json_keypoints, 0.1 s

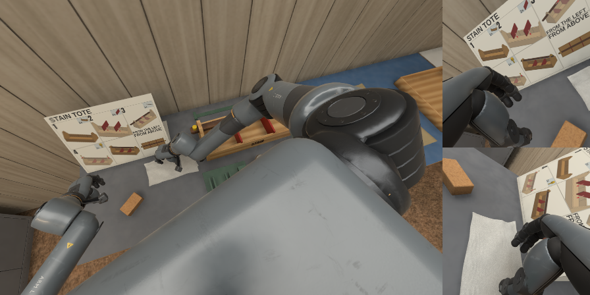R 490 -18 69, 1 -2 -100, 71 70 -1, 56, tips 17 11 124, 27 83 125, 6 83 125, -13 40 67. L 466 233 196, 0 -1 -100, -100 7 0, 46, tips 17 -16 123, 26 -78 125, 6 -78 124, -13 -40 66. Base. Head -36 64. Camera 100 -36 847, 35 -26 -90, -58 -81 0
{"right": {"points": [488.8, -15.6, 189.4, 463.4, -44.9, 69.7, 517.2, 8.5, 69.2], "thumb": [16.8, 10.5, 123.5], "index": [26.8, 82.7, 125.1], "middle": [5.6, 83.0, 124.8], "ring": [-13.1, 40.0, 66.6]}, "left": {"points": [466.0, 234.5, 316.5, 432.9, 235.0, 196.5, 499.0, 230.7, 196.5], "thumb": [16.8, -15.6, 123.4], "index": [26.4, -78.3, 124.9], "middle": [5.6, -78.4, 124.3], "ring": [-13.1, -40.3, 66.4]}, "base": [0.0, 0.0, 0.000], "head": [-0.625, 1.119]}

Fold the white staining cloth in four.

{"right": {"points": [491.2, -15.2, 183.3, 469.0, -48.3, 64.0, 514.4, 12.4, 62.7], "thumb": [16.9, 10.6, 123.5], "index": [27.1, 83.5, 124.4], "middle": [5.6, 83.9, 124.2], "ring": [-13.3, 40.2, 66.1]}, "left": {"points": [466.0, 234.4, 316.5, 432.8, 235.0, 196.5, 499.0, 230.6, 196.5], "thumb": [16.7, -15.7, 123.5], "index": [26.4, -78.8, 124.6], "middle": [5.6, -78.5, 124.3], "ring": [-13.5, -40.7, 65.7]}}
